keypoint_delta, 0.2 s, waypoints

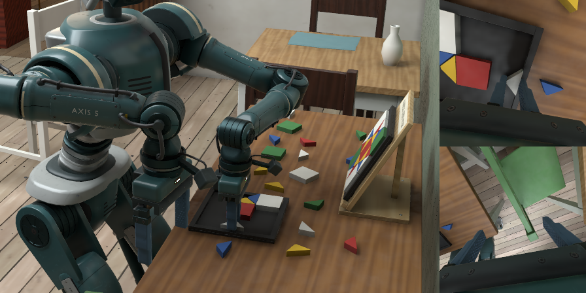R -75 598 967, 0 100 0, -42 0 -91, 110. L 48 787 1347, 0 100 0, -25 0 -97, 24. Base. Camera 818, 1 41 91, 100 -2 0

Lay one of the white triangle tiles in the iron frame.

R500500500 L500501501497501489504501508 B500500500
